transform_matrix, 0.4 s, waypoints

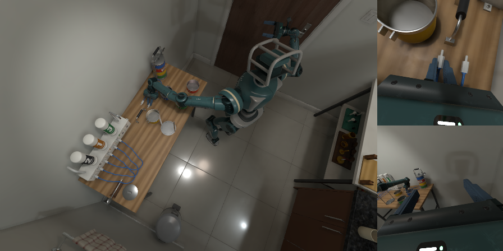R 344 -364 384, 76 65 -7, 65 -76 -1, 110. L 488 615 16, -29 48 -82, 86 51 0, 15. Base. Camera -154 758 1375, 21 -21 -95, -59 -81 5
right matrix: 0.061 0.652 0.756 0.344 0.036 -0.759 0.651 -0.364 0.997 -0.012 -0.070 0.384; gripper: 0.110
left matrix: -0.420 0.860 -0.291 0.488 0.710 0.511 0.485 0.615 0.565 -0.003 -0.825 0.016; gripper: 0.015
base: 0.000 0.000 0.000

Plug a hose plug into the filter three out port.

left matrix: -0.420 0.860 -0.291 0.491 0.710 0.511 0.485 0.615 0.565 -0.002 -0.825 0.024; gripper: 0.000
